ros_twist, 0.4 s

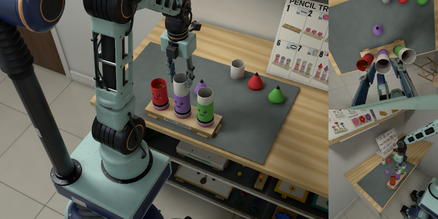R 384 15 202, 0 0 -100, 1 -100 0, 51. Base. Camera -486 -511 1189, 55 38 -74, 50 -86 -8

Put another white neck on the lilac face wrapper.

twist: {linear: {x: 0.001, y: 0.003, z: -0.053}, angular: {x: 0.00, y: 0.00, z: 0.00}}
gripper: {position: 0.048}
cmd_vel: {linear: {x: 0.000, y: 0.000}, angular: {z: 0.000}}
